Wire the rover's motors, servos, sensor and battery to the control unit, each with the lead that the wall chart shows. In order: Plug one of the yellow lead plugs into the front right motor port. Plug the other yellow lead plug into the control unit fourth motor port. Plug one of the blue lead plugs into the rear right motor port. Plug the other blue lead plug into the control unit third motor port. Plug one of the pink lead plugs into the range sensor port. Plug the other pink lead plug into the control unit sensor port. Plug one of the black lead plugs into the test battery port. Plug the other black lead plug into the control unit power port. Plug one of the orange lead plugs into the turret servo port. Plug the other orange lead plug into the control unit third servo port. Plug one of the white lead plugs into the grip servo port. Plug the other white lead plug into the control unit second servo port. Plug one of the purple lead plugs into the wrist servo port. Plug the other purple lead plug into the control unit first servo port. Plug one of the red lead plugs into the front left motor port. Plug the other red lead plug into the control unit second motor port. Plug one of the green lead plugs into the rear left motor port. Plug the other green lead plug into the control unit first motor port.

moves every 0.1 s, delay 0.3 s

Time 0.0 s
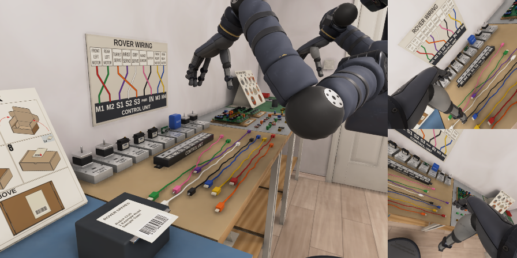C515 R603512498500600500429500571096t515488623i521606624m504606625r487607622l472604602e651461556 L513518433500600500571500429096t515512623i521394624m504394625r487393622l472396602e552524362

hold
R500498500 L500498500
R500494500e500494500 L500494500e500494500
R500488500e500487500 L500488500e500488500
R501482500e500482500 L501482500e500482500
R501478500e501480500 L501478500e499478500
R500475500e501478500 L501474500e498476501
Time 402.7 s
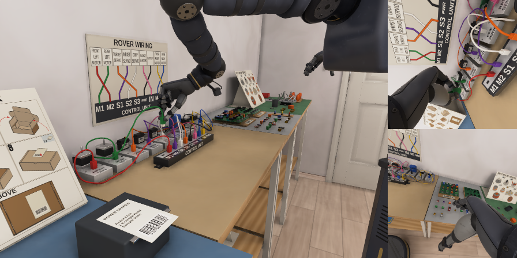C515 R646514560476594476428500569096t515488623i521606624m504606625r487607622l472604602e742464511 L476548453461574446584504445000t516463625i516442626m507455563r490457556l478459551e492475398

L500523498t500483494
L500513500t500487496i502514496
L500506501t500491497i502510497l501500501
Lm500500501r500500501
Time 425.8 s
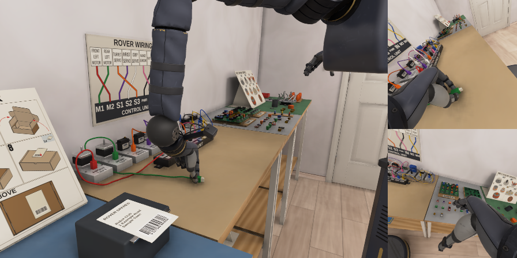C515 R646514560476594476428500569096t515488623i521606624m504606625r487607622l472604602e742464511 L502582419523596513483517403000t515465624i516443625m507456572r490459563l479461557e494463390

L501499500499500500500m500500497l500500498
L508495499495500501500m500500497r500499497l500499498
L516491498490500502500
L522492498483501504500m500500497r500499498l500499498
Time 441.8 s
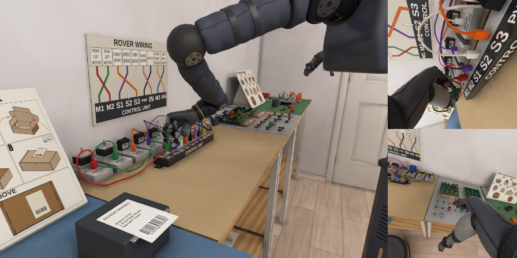C515 R646514560476594476428500569096t515488623i521606624m504606625r487607622l472604602e742464511 L479570454464568436589505455002t516466624i516443625m507455565r490458557l479459552e495494409

L491501505
L490500505
L490500505
L489499505
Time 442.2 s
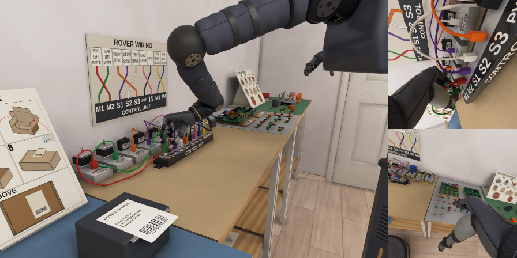C515 R646514560476594476428500569096t515488623i521606624m504606625r487607622l472604602e742464511 L476571455465567435589502454002t516466624i516443625m507455565r490458557l479459552e494494411

L489499506
L490500506
L491500505
L492499504t500494498i501506498r500500501l500500501
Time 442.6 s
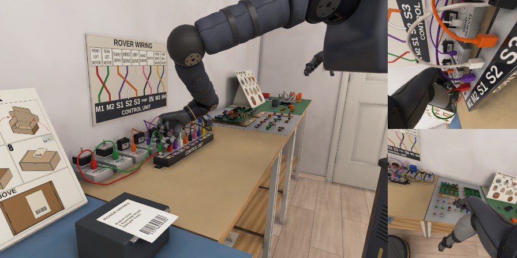C515 R646514560476594476428500569096t515488623i521606624m504606625r487607622l472604602e742464511 L472571458465567435589502454002t516466624i516443625m507455565r490458557l479459552e494494412

L496496503
L500491500
L506490496
L512493493
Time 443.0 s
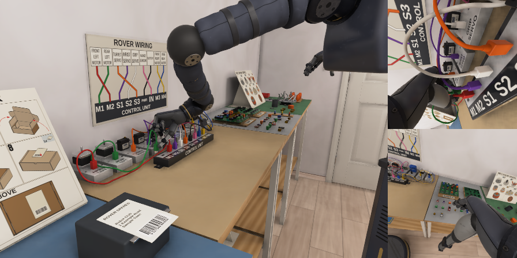C515 R646514560476594476428500569096t515488623i521606624m504606625r487607622l472604602e742464511 L469571459465567435589502454002t516466624i516443625m507455565r490458558l478459552e494494413

L515498491
L515503492
L510507494
L505508498
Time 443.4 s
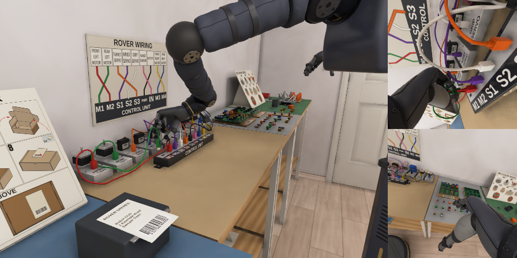C515 R646514560476594476428500569096t515488623i521606624m504606625r487607622l472604602e742464511 L472568458465567435589502454002t516466624i516443625m507455565r490458558l478459553e494492411

L501505500
hold
hold
hold
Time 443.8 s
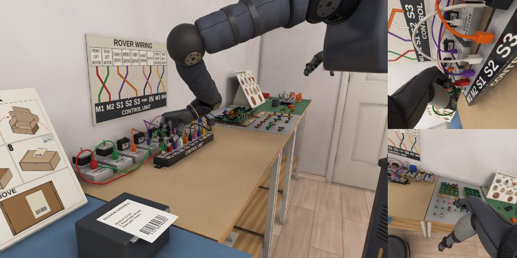C515 R646514560476594476428500569096t515488623i521606624m504606625r487607622l472604602e742464511 L476570456465567435589502454002t516466624i516443625m507455565r490458558l478459553e494494411

hold
L499502500501501502500
L499503500501501503500
L500503500501501502500
hold
L500500499
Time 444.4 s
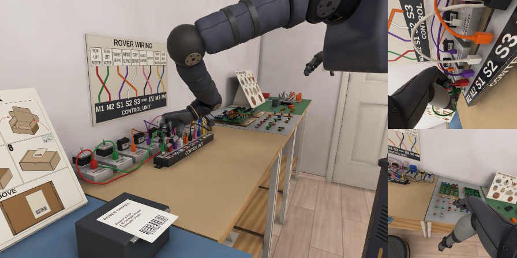C515 R646514560476594476428500569096t515488623i521606624m504606625r487607622l472604602e742464511 L475571456463567436588504453002t516466624i516443625m507455565r490458558l478459553e495494411

hold
hold
hold
L500501500500500501500
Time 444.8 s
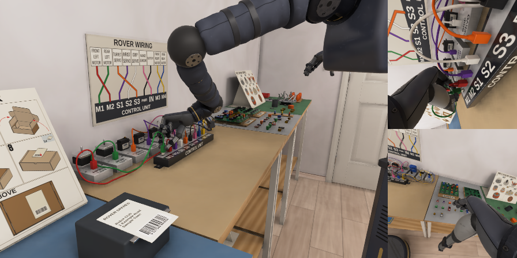C515 R646514560476594476428500569096t515488623i521606624m504606625r487607622l472604602e742464511 L475571456462567436588505453002t516466624i516443625m507455565r490458558l478459553e495495411

L500502500
L500503500501500501500
L501503500501500501500
L501504500501500502500
L501504499
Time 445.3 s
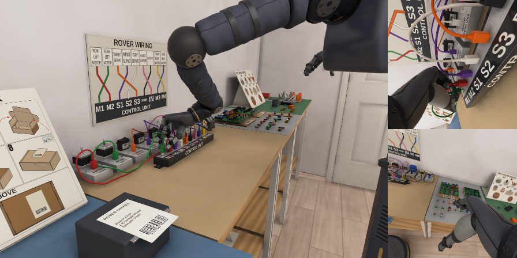C515 R646514560476594476428500569096t515488623i521606624m504606625r487607622l472604602e742464511 L475572456461567436588506453002t516466624i516443625m507455565r490458558l478459553e495495411

Lt501493499i501508498
Lt502492498i501510497m500500499r500499499l500500499
L500502500500500500500t503490497i502511496r500499498
Lt503489497i502512496m500500498l500499499
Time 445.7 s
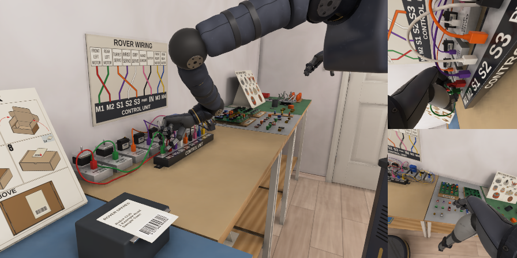C515 R646514560476594476428500569096t515488623i521606624m504606625r487607622l472604602e742464511 L476573456460567437588509453002t515466624i516443625m507455565r490458558l478459553e495496411

Lt503487496i503513495
Li502514495
Lt503484494i503518492
L499502498t505473488i505528486m500500501
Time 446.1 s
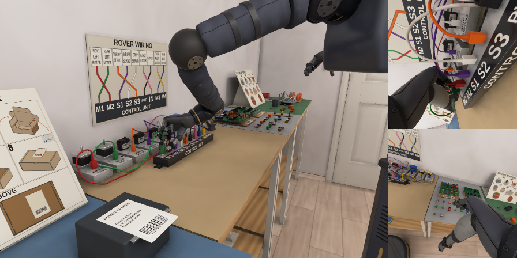C515 R646514560476594476428500569096t515488623i521606624m504606625r487607622l472604602e742464511 L476573456460567437588509453001t515465624i516443625m507455564r490457557l478459552e495496411

Lt506467484i507533481
L499502498m499500500
L499502498500500500500t506467484i507533481
L499503497500500501500m500500499l501500499
